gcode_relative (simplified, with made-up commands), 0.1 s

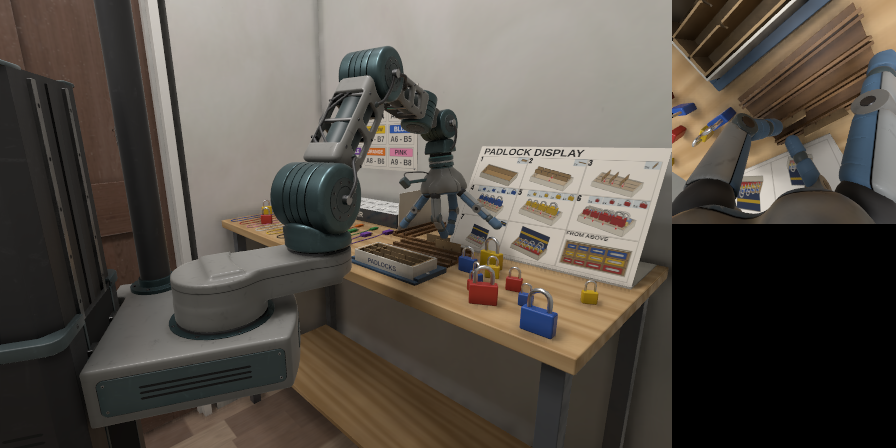R 608 256 888, 7 -10 -99, 83 56 0, 12, tips 0 -16 158, 124 0 138, 0 16 157, -124 0 138. Base. Camera 90 -571 1146, 26 94 -24, 96 -27 -4

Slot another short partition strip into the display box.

G91 G1 X0.6 Y0.0 Z-0.7 A-0.1 B0.0 C-0.7 S12.6
